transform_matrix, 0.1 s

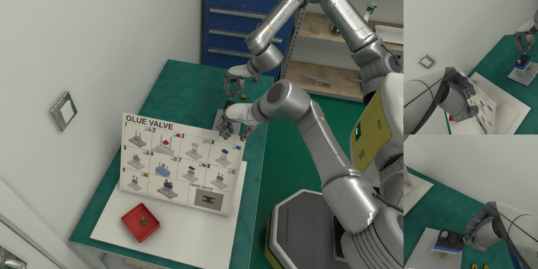R 606 -165 177, 3 3 -100, 95 -30 2, 5, tips 17 39 135, 26 59 136, 6 61 135, -11 47 60. L 551 171 317, 0 0 -100, -95 30 0, 24, tips 15 -30 134, 25 -71 135, 6 -71 135, -11 -72 131. Base. Camera 537 730 963, 13 -63 -77, -97 -23 2
right matrix: 0.303 0.952 0.026 0.606 0.952 -0.304 0.026 -0.165 0.032 0.017 -0.999 0.177; gripper: 0.005; thumb: 0.017 0.039 0.135; index: 0.026 0.059 0.136; middle: 0.006 0.061 0.135; ring: -0.011 0.047 0.060
left matrix: -0.305 -0.952 0.002 0.551 -0.952 0.305 0.004 0.171 -0.005 -0.001 -1.000 0.317; gripper: 0.024; thumb: 0.015 -0.030 0.134; index: 0.025 -0.071 0.135; middle: 0.006 -0.071 0.135; ring: -0.011 -0.072 0.131
base: 0.000 0.000 0.000

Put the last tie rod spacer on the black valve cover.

right matrix: 0.303 0.952 0.037 0.605 0.952 -0.304 0.038 -0.165 0.048 0.024 -0.999 0.174; gripper: 0.000; thumb: 0.017 0.050 0.130; index: 0.024 0.052 0.133; middle: 0.006 0.057 0.133
left matrix: -0.304 -0.953 0.002 0.551 -0.953 0.305 0.004 0.171 -0.004 -0.001 -1.000 0.317; thumb: 0.016 -0.030 0.134
